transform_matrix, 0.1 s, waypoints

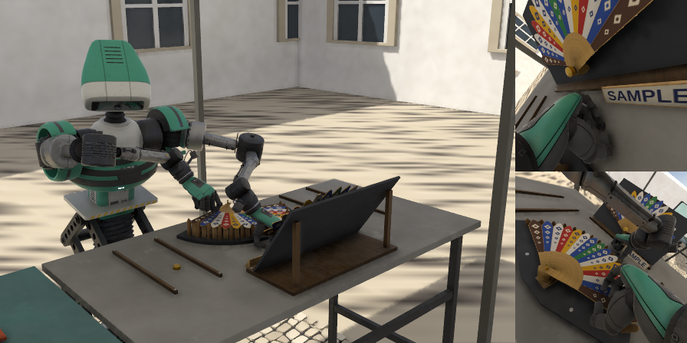R 326 187 65, -6 17 -98, 93 36 1, 13, tips 18 27 106, 18 65 109, 6 44 69, -10 41 61, -21 40 55. L 580 245 -4, 0 0 -100, -76 -65 0, 17, tips 17 -24 106, 17 -69 107, 7 -43 74, -10 -41 66, -21 -39 59. Base. Camera 1880 -886 757, -74 61 -28, 64 77 -1
right matrix: -0.357 0.932 -0.059 0.326 0.916 0.362 0.174 0.187 0.184 0.008 -0.983 0.065; gripper: 0.013; thumb: 0.018 0.027 0.106; index: 0.018 0.065 0.109; middle: 0.006 0.044 0.069; ring: -0.010 0.041 0.061; little: -0.021 0.040 0.055
left matrix: 0.650 -0.760 0.001 0.580 -0.760 -0.650 0.005 0.245 -0.003 -0.004 -1.000 -0.004; gripper: 0.017; thumb: 0.017 -0.024 0.106; index: 0.017 -0.069 0.107; middle: 0.007 -0.043 0.074; ring: -0.010 -0.041 0.066; little: -0.021 -0.039 0.059
base: 0.000 0.000 0.000

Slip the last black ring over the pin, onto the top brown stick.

right matrix: -0.362 0.932 -0.010 0.326 0.932 0.362 0.019 0.188 0.021 -0.002 -1.000 0.104; gripper: 0.018; thumb: 0.017 0.023 0.106; index: 0.017 0.070 0.108; middle: 0.006 0.043 0.073; ring: -0.010 0.041 0.064; little: -0.021 0.040 0.057
left matrix: 0.646 -0.763 -0.001 0.579 -0.763 -0.646 0.004 0.244 -0.004 -0.002 -1.000 -0.005; gripper: 0.018; thumb: 0.016 -0.024 0.106; index: 0.017 -0.069 0.108; ring: -0.010 -0.041 0.065; little: -0.022 -0.040 0.058
